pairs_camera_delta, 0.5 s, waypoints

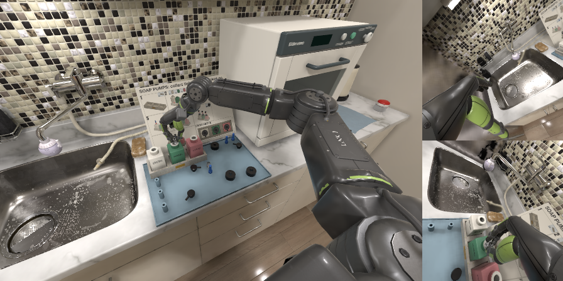R -136 -8 622, 0 76 65, -96 -17 20, 7, tips 15 33 124, 24 55 126, 7 55 125, -10 42 58, -22 41 53. L -532 90 104, 0 75 66, 47 58 -67, 96, tips 15 12 123, 21 -106 124, 4 -106 125, -13 -107 122, -28 -104 102. Base. Head -28 41. Camera 1406, 0 -75 -66

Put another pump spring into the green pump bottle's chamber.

R: position x=-6 y=-6 z=+8 rotation rx=+0.4 ry=+1.3 rz=+1.1 grip=-7 thumb thumb_x=+1 thumb_y=+8 thumb_z=-2 index index_x=-1 index_y=-5 index_z=-2 middle middle_x=+0 middle_y=-3 middle_z=-1 ring ring_x=+0 ring_y=+0 ring_z=-1 little little_x=+0 little_y=+0 little_z=+0 | L: position x=+1 y=+0 z=+0 rotation rx=+0.0 ry=+0.1 rz=+0.0 | base forward=+0 left=+0 turn_left=+0.0 | head pan=+0.4 tilt=-0.2
